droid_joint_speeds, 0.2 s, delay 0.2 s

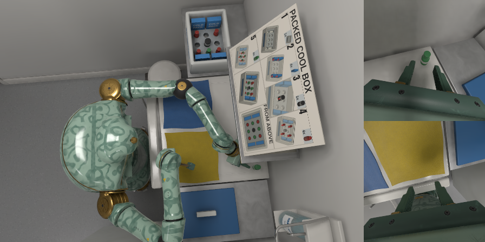R joints 141 31 -86 122 -92 113 -124, 377 -90 152, 0 0 -100, 0 -100 0, 50. L joints 113 3 -90 67 -136 61 30, 738 -92 81, 67 -37 -64, -49 -87 0, 44. Torso joints 153. Base. Camera 423 -138 1277, 1 21 -98, 100 -5 0

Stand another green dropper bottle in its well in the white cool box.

[0.00, 0.00, 0.00, 0.00, 0.00, 0.00, 0.00, 0.55, -0.01, -0.04, 0.00, -0.07, 0.01, -0.02, -0.03, 0.60, 0.000, 0.000, 0.000, 0.00]
